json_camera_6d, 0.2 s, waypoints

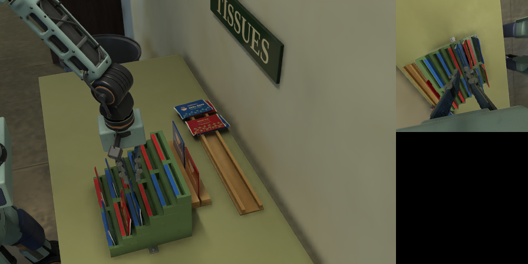R -162 103 1132, 3 70 71, -97 19 -14, 14. Base. Camera 971, -1 -79 -61
{"arm": {"position": [-0.162, 0.103, 1.132], "rotation": [0.236, 0.688, -0.687, -0.971, 0.189, -0.144], "gripper": 0.014}, "base": [0.000, 0.000, 0.000]}

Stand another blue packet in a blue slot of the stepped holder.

{"arm": {"position": [-0.162, 0.103, 1.132], "rotation": [0.236, 0.687, -0.687, -0.971, 0.190, -0.144], "gripper": 0.014}, "base": [0.027, 0.030, 0.000]}
